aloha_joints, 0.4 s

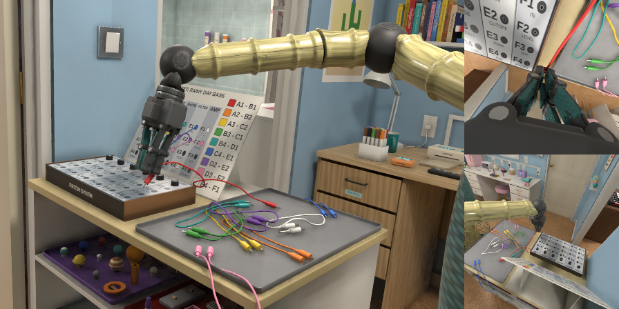R joints 108 19 71 83 122 65 -42, 813 106 945, -4 33 -94, -99 -12 0, 6. Torso joints 543. Base. Camera -20 678 1217, 69 -68 -23, -69 -72 8
[1.884, 0.337, 1.243, 1.449, 2.127, 1.136, -0.724, 0.05, 0.543, 0.000, 0.000, 0.000]

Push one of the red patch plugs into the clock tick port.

[1.788, 0.056, 1.354, 1.053, 1.932, 1.459, -1.163, 0.00, 0.543, 0.000, 0.000, 0.000]
